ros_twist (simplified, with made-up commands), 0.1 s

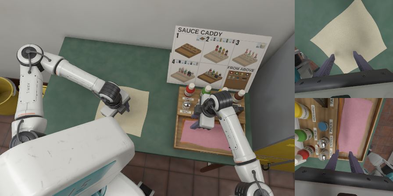R 499 -148 919, -6 12 -99, -91 -42 0, 39. L 349 149 862, 1 -6 -100, 100 -9 2, 75. Base. Camera 144 -129 1838, 33 21 -92, 57 -82 1

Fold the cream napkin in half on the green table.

right_twist: {linear: {x: -0.098, y: 0.162, z: 0.006}, angular: {x: 0.06, y: 0.02, z: 0.03}}
right_gripper: {position: 0.043}
left_twist: {linear: {x: -0.007, y: 0.084, z: 0.004}, angular: {x: -0.08, y: -0.02, z: 0.35}}
left_gripper: {position: 0.070}
cmd_vel: {linear: {x: 0.000, y: 0.000}, angular: {z: 0.00}}
